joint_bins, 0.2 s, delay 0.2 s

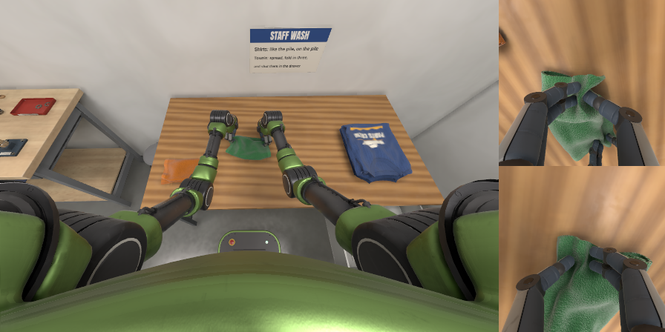R joints -11 32 56 9 -57 163, 680 -91 841, -12 -6 -99, -89 -43 13, 21, tips 0 -20 145, 12 20 146, -12 18 146. L joints -10 25 73 10 -59 165, 677 96 884, 0 0 -100, 92 -40 0, 2, tips 0 9 141, 12 -9 144, -12 -12 144. Torso joints 678. Base. Head 0 63. Camera 97 0 1663, 45 0 -89, 0 -100 0

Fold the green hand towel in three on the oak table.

128 130 125 127 126 129 0 128 138 123 128 121 124 128 120 124 128 128 128 128 128 128 0 128 128 128 128 128 128 128 128 128 128 128 128 128 128 128
